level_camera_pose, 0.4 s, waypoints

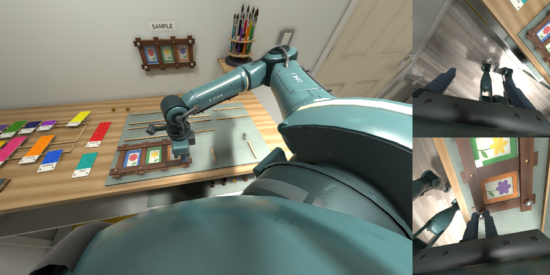R -81 424 289, 0 100 0, -17 0 99, 14. L -387 220 -9, 0 100 0, 76 0 64, 110. Base. Head -40 48. Camera 1348, 0 74 67, 100 0 0
R480606322500600500483500599014 L403555248500600500576500564110 B500500500 E500500

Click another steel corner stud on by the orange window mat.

R480607322500600500484500599000 E501500
